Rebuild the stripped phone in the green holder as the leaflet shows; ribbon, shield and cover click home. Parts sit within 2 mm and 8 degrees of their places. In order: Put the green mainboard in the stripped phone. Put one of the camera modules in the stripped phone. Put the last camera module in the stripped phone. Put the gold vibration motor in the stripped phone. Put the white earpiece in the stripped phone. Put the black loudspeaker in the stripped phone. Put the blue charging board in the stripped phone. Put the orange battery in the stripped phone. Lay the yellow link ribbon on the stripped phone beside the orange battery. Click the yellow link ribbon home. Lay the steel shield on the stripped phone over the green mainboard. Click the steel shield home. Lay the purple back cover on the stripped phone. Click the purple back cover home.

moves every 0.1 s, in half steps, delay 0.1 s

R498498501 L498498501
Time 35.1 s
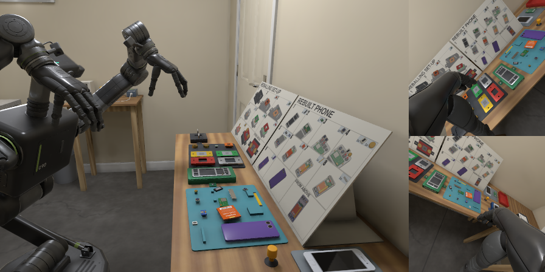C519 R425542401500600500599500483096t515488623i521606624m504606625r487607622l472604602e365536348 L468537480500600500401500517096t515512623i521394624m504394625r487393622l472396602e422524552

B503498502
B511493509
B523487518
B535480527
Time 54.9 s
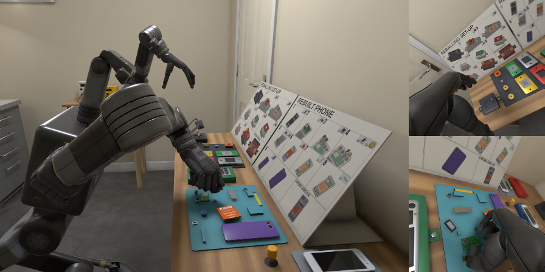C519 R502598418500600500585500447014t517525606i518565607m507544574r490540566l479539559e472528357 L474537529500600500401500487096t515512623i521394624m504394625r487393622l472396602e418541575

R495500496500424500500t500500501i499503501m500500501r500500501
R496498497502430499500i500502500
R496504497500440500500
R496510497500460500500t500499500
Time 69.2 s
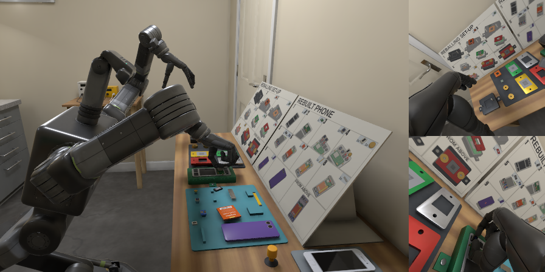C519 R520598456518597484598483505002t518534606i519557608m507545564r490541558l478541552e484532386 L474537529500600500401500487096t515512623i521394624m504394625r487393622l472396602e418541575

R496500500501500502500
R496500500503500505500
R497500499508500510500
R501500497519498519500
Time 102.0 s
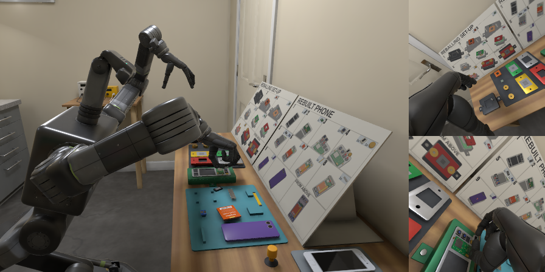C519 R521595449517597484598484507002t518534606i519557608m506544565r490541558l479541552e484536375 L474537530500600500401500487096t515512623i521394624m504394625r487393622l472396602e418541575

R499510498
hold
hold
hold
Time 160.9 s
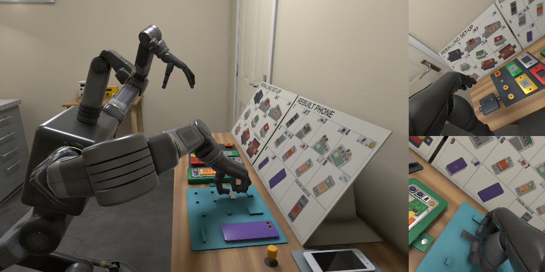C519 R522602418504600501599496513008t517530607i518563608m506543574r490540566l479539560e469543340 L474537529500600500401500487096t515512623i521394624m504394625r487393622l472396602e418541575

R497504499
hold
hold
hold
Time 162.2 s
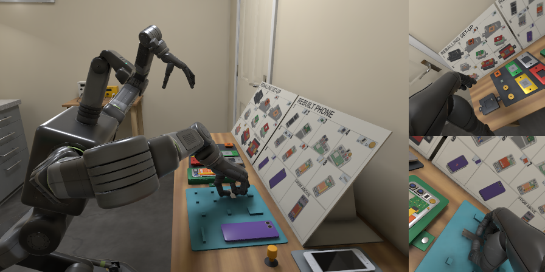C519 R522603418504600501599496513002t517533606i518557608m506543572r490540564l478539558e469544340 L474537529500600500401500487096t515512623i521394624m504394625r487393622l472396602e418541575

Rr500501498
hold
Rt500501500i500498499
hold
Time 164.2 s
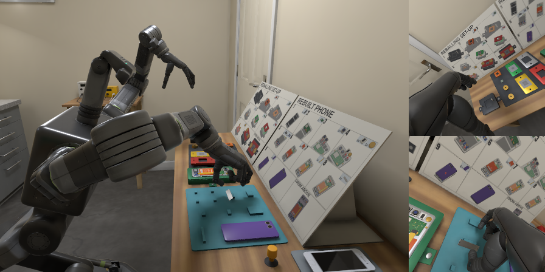C519 R521595421501600500600499491032t514515614i515581615m506543575r490540566l479539560e471536347 L474537529500600500401500487096t515512623i521394624m504394625r487393622l472396602e418541575

R497498499500556500500t500497500i500501500e520474553
R496498497500558500500t500499500
R495498498500558500500
R495500498501558502500
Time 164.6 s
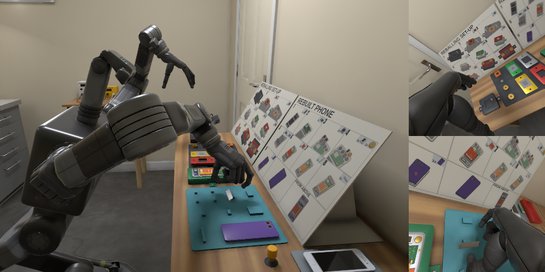C519 R521595421501600500589499454038t514510614i515583615m506543575r490540566l479539560e474532357 L474537529500600500401500487096t515512623i521394624m504394625r487393622l472396602e418540575

R496500497501558502500
R496498497500558500500e514488551
R495496496500556500500
R495496496500556500500
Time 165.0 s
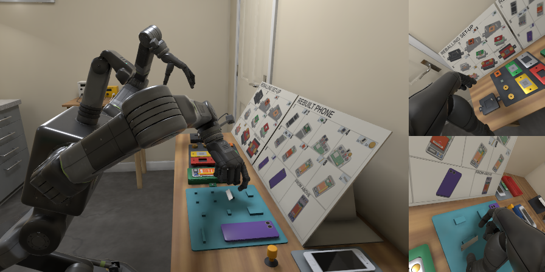C519 R520595421501600500563499423038t515510614i515583615m506543575r490540566l479539560e478530367 L474537529500600500401500487096t515512623i521394624m504394625r487393622l472396602e418541575

R495498496501556502500
R496500497500556500500
R496502497500550500500
R496506497500542500500
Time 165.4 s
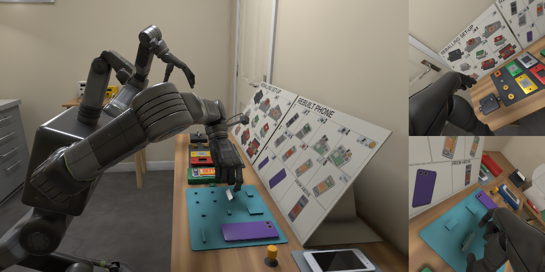C519 R520595420501600500529500404038t515510614i515583615m506543575r490540566l479539560e480530374 L474537529500600500401500487096t515512623i521394624m504394625r487393622l472396602e418541575

R496514497500526500500
R498522496500512500500
R499518498
R499506498
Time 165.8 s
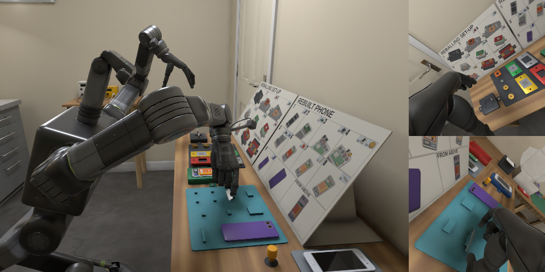C519 R520598420500600500513500401038t515510614i515583615m506543575r490540566l479539560e482532378 L474537529500600500401500487096t515512623i521394624m504394625r487393622l472396602e418541575

hold
hold
R499500498500502500500
R499504498
R499510498501502502500
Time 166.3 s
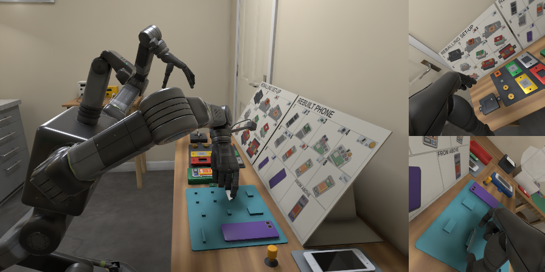C519 R520599420500600500513500401038t515510614i515583615m506543575r490540566l479539560e483532378 L474537529500600500401500487096t515512623i521394624m504394625r487393622l472396602e418541575

R499510498
R498510496
R498508496
R499506498e500498504
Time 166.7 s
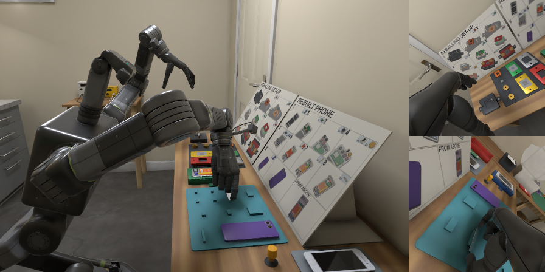C519 R520601420499600500512500401038t515510614i515583615m506543575r490540566l479539560e483533378 L474537529500600500401500487096t515512623i521394624m504394625r487393622l472396602e418541575

R499504498
hold
hold
hold
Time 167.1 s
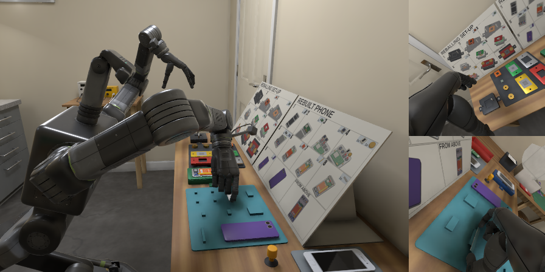C519 R520602420499600500512500401038t515510614i515583615m506543575r490540566l479539560e483533378 L474537529500600500401500487096t515512623i521394624m504394625r487393622l472396602e418540575

R499498498
hold
Rt500501498i500499498
Rt501505493i501495493
R499500498t501505493
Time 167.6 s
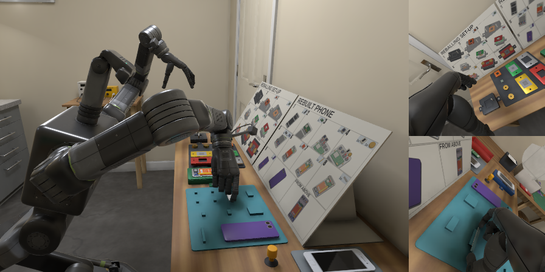C519 R520602420499600500512500401037t515511613i515582614m506543575r490540566l479539560e483533378 L474537529500600500401500487096t515512623i521394624m504394625r487393622l472396602e418540575

R499502498t501505495i501495495
Rt501505498i501496499
R497502499t501505499i501496499
R497502499t500502500i500498500m500500499r500500499
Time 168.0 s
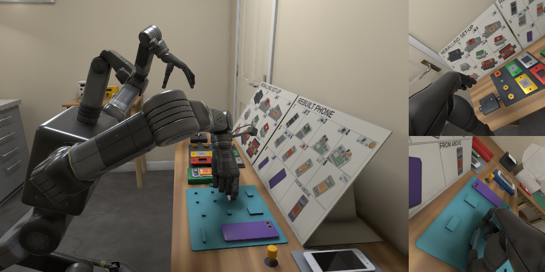C519 R520603420499600500512500401030t516516607i516578608m506543575r490540566l479539560e483533378 L474537529500600500401500487096t515512623i521394624m504394625r487393622l472396602e418540575

Rt500503499i500497499m500500497r500500497l501500498
R498502496
Rm500500497r500500497l501500497
R498502496m500500497r500500497
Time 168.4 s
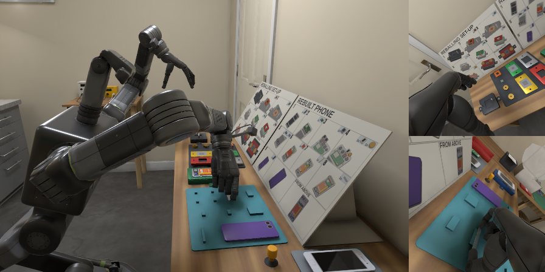C519 R520603420500600500512500401029t516517607i516579608m506543572r490540564l479539558e484533378 L474537529500600500401500487096t515512623i521394624m504394625r487393622l472396602e418540575

Rm500500497r500500497l500500498
hold
R496498497m500500497r500501498l500501498
R492492498
R483484498
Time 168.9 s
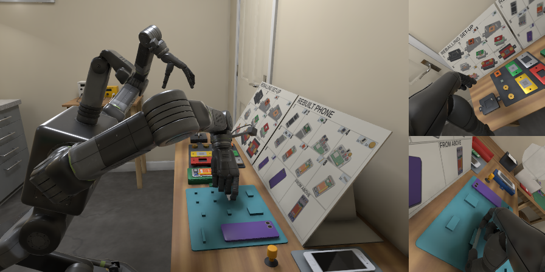C519 R520603420500600500512500401029t516517607i516579608m507543568r490540561l479539555e484533378 L474537529500600500401500487096t515512623i521394624m504394625r487393622l472396602e418540575

R470478496
R453484494t499502499m500501499r500501499l500501499
R441492491
R436498492
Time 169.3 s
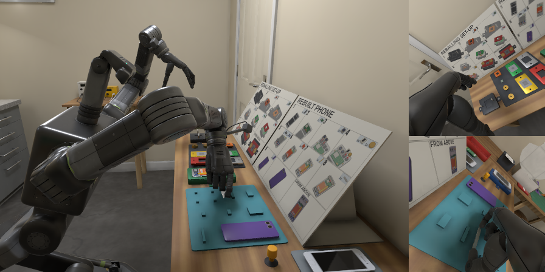C519 R514600420500600500512500401029t516517607i516579608m507543567r490541560l479540554e482531376 L474537529500600500401500487096t515512623i521394624m504394625r487393622l472396602e418540575

R441502491500502500500
R456510494
R475514496
R489510497
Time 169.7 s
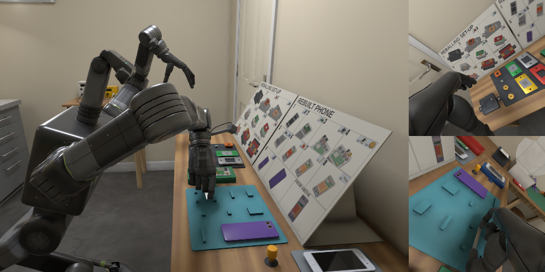C519 R503601418500600500512500401030t516517607i516579608m506544566r490541559l478541553e480530373 L474537529500600500401500487096t515512623i521394624m504394625r487393622l472396602e418540575

hold
hold
hold
R499500498
R499504498
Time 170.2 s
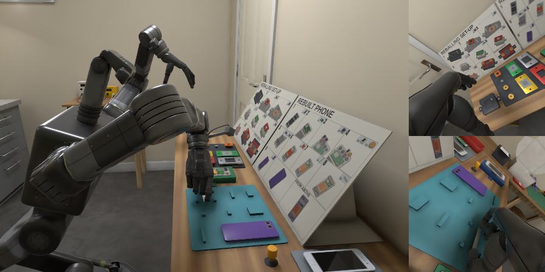C519 R502602418500600500512500401030t516517607i516579608m506544566r490541559l478541553e480530373 L474537529500600500401500487096t515512623i521394624m504394625r487393622l472396602e418540575

R499506498e500498504
R499506498
Rt500503499i500495499
Rt501503500i501497500
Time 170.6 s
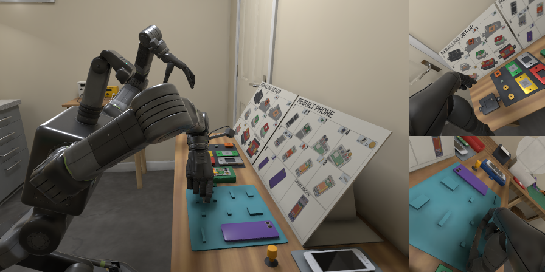C519 R502604418500600500512500401026t516519606i516576607m506544566r490541559l478541553e480530373 L474537529500600500401500487096t515512623i521394624m504394625r487393622l472396602e418541575

Ri500497500m500499508r500499507l500498506
Rt501503500i501495500
hold
Rt500502500i500496500
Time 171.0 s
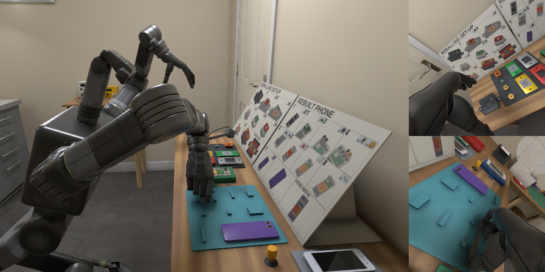C519 R502604418500600500512500401020t517522606i517571607m507543573r490540565l478539559e480530373 L474537529500600500401500487096t515512623i521394624m504394625r487393622l472396602e418541575

Rt499495500i499506500
Rt498490505i498512505
R499496498
hold
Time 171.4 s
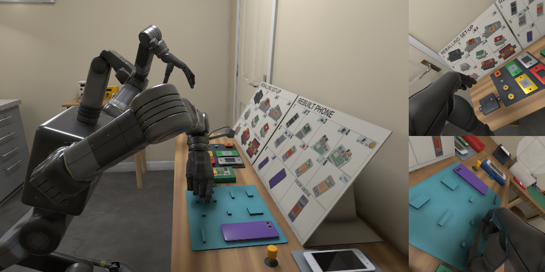C519 R502604418500600500512500401029t516516609i516577609m506543574r490540566l478539559e480530373 L474537529500600500401500487096t515512623i521394624m504394625r487393622l472396602e418541575

Ri499504502
R498498496i499503501
R498494496
R497490499
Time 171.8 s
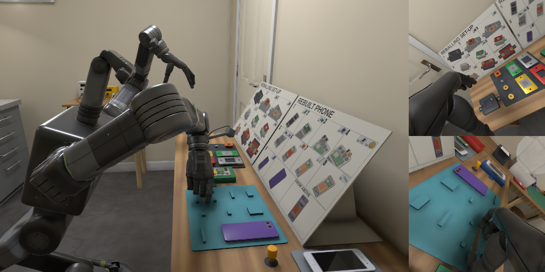C519 R502603418500600500512500401035t515513611i515581612m506543574r490540566l478539559e480530373 L474537529500600500401500487096t515512623i521394624m504394625r487393622l472396602e418541575

R497484499
R497480499i500499500
R498478496
R499484498
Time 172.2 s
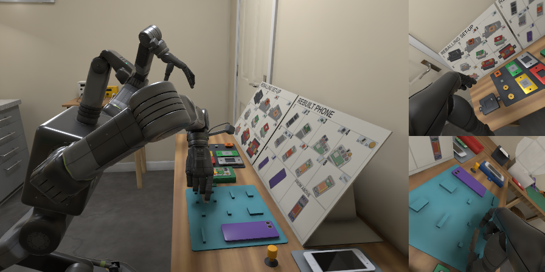C519 R502600418500600500512500401035t515513611i515582612m506543574r490540566l478539559e479529373 L474537529500600500401500487096t515512623i521394624m504394625r487393622l472396602e418540575

hold
hold
hold
R499490498500494500500t501503496i501497495
R498484496500486500500t502508495i502491495
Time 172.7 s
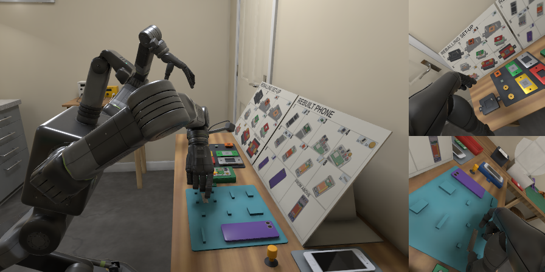C519 R502599418500600500512500401035t515513611i515581612m506543574r490540566l478539559e479528373 L474537529500600500401500487096t515512623i521394624m504394625r487393622l472396602e418541575

R498486496499468498500t502511496i502489496
R497494495499450498500t501511498i501490499
R499498494499434498500t501510499i501490500e484498463
R498498492500426500500t501507500i501495500
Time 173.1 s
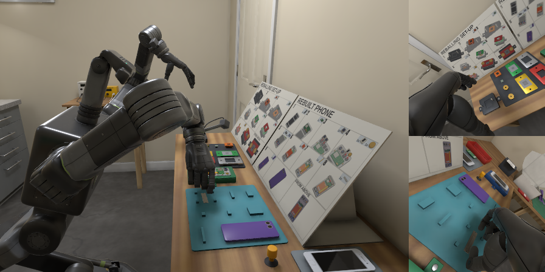C519 R502597418500600499532499405019t517523607i517570607m506543574r490540566l478539559e477527370 L474537529500600500401500487096t515512623i521394624m504394625r487393622l472396602e418541575

R498498492499422498500i501495500
R499498494499420498500t500499500i500499500
R499498494499418498500t500500498i501493497m500500499r500500499l501500499e470520425
R499498494499420498500t500498500i500499500m500500501r499500500l501500500
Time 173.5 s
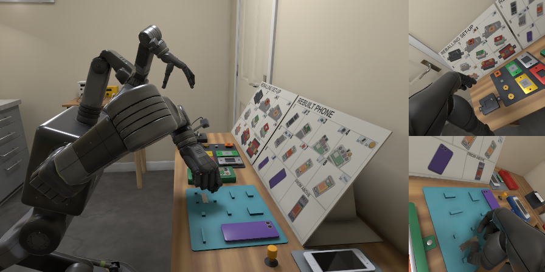C519 R502597417501600499576498435009t518530607i518564608m506543574r490540566l478539559e473529358 L474537529500600500401500487096t515512623i521394624m504394625r487393622l472396602e418541575

R498498492499418498500t500501499i500498499
R498500492499420498500t501511496i501491496m500500498r500500498l500500499
R498504492501430497500t500501501i500501501m500501500r500500501l500500501e459548425
R499508494501440497500t500504499i500498499m500500499r501500500l500500499e463544440
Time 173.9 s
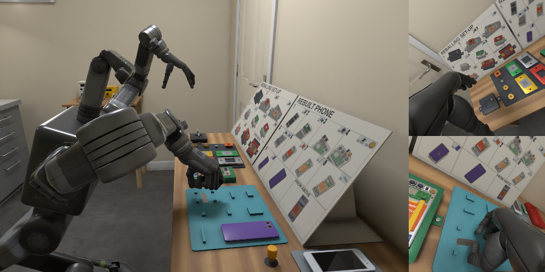C519 R502597416502600499599497485006t518531605i518560606m507543574r490540565l479539559e466536342 L474537529500600500401500487096t515512623i521394624m504394625r487393622l472396602e418541575

R498516496502460499500t500496502i499507503m500500502r500500501l500500501
R497522499500478500500t500498501
R497518499
hold
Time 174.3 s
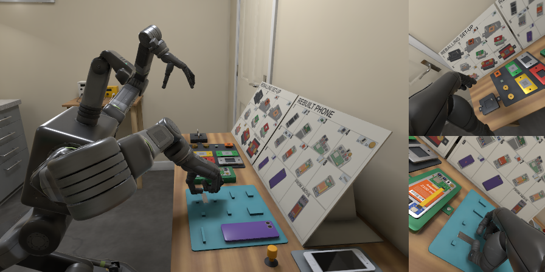C519 R502600415503600501599497515006t518532605i518562607m507543574r490540566l478539559e462544333 L474537529500600500401500487096t515512623i521394624m504394625r487393622l472396602e418541575

R497498499500500500500
hold
hold
R499500498
R499506498
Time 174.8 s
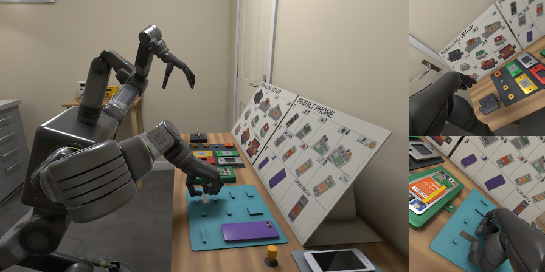C519 R502601415503600500599497516007t518531606i518563608m507543574r490540566l478539559e462544333 L474537529500600500401500487096t515512623i521394624m504394625r487393622l472396602e418541575

R497510499
R497510499
R497508499
R499508498
